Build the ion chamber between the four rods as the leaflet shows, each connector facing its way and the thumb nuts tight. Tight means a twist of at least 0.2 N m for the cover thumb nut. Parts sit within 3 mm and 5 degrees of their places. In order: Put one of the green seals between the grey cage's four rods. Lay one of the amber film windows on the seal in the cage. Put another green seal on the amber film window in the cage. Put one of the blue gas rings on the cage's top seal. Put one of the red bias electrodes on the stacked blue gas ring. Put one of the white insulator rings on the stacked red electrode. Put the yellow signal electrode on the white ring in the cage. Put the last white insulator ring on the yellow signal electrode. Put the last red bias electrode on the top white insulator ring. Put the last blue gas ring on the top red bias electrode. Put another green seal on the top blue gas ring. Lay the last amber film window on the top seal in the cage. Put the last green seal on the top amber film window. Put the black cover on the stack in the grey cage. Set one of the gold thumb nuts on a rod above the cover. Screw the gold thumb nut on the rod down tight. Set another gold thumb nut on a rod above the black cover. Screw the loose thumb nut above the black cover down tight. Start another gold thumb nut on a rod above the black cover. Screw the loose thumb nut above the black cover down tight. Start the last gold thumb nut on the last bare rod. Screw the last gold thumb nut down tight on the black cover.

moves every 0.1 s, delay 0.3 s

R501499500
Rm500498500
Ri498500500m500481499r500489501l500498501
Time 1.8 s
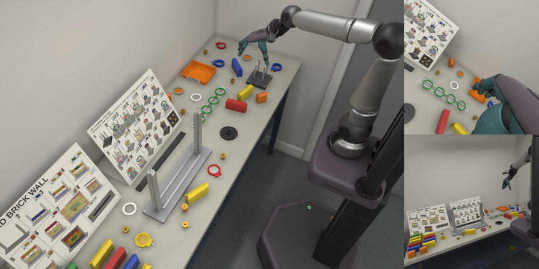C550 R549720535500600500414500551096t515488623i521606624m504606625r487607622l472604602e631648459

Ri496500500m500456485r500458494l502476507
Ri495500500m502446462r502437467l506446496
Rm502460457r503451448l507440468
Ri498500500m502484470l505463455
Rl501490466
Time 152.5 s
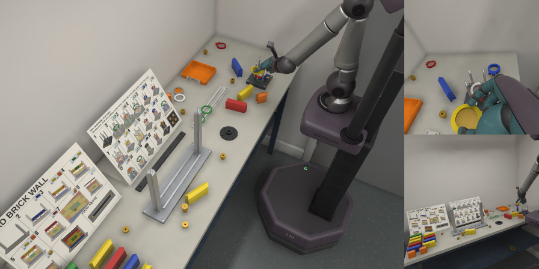C550 R567770583436570531555514582024t515519624i517571625m507545562r490543556l478542551e631659528

R520508551
R516511538499502501500
R511509524
Rt502527492i502474491
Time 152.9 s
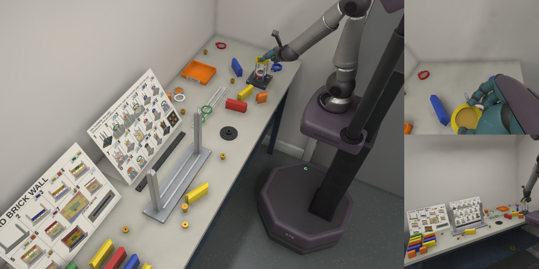C550 R574771603435570531556517581024t515519624i517571625m507545562r490543556l478542551e630659531

Rt501519496i501482495
Rt501513498i501488497
hold
hold
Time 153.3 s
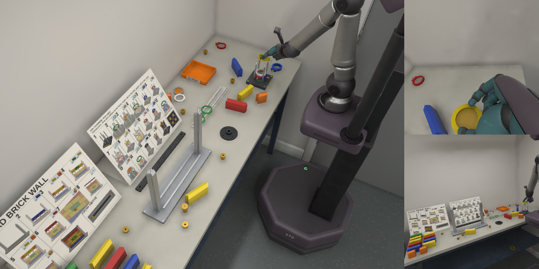C550 R578774611435570531557518580024t515519624i515571625m507545562r490543556l478542551e626660537

R501502500499499499500
R501504500498499498500
R501506500
R501507500
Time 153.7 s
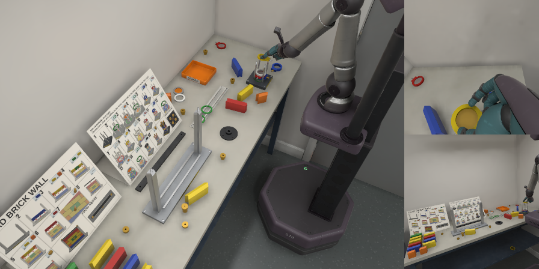C550 R578774611435570531557517580025t515519625i516571625m507545562r490543556l478542551e626660537

R501510500
R501511500
R500512500
R500512499
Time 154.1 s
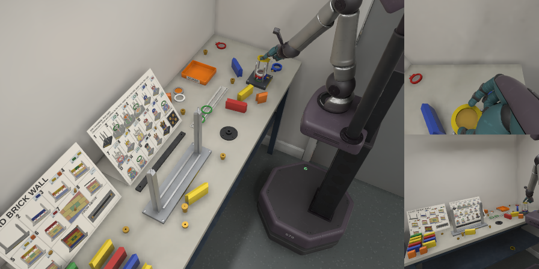C550 R578776611436571529557518580025t515519625i516571625m507545562r490543556l478542551e625661538

R500510499
R501509499
R501506499
R501504500
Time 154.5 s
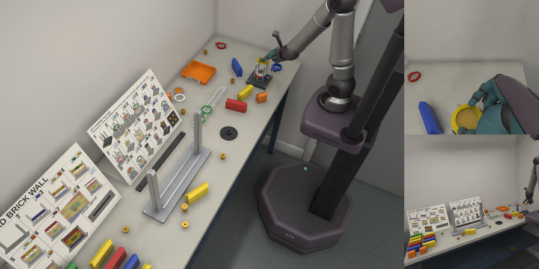C550 R578780611437572529557518580025t515519625i516571625m507545562r490543556l478542551e622662541

R502502501
R502501502
R502501502
R502501501
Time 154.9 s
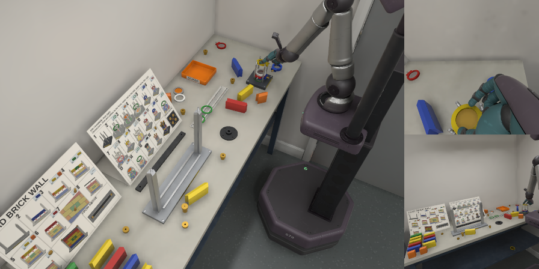C550 R577782611436571529557518580025t515519625i516571625m507545562r490543556l478542551e620663543

R502503501
R501504501501500499500t502517496i502485496
R500504499503500498500t502521495i502482495
R499503498505500496500t502517496i501485496
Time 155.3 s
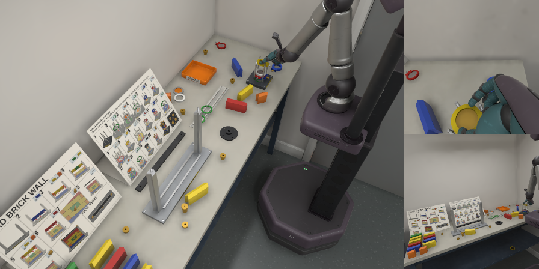C550 R578783611436571529557518580025t514518625i516570625m507545562r490543556l478542551e620663544

R499504497508500494500t503521495i502482495
R499505496510500493500t502519496i501484496
R499507497510500493500t501514497i501488497
R499508497508500495500
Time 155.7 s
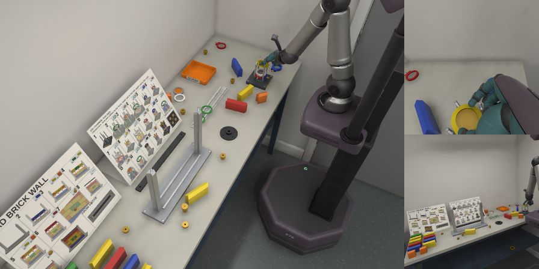C550 R578784611438572531557514581025t514518624i515570625m507545562r490543556l478542551e618664545

R500512498
R500516499
R501520499501500499500
R501521500
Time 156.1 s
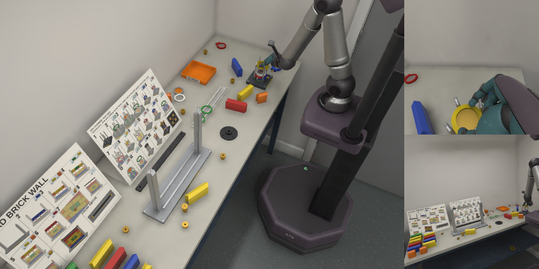C550 R577786610443573538558502582025t514518624i515571625m507545562r490543556l478542551e612666547

R501520500
R501516500
R501511500
hold
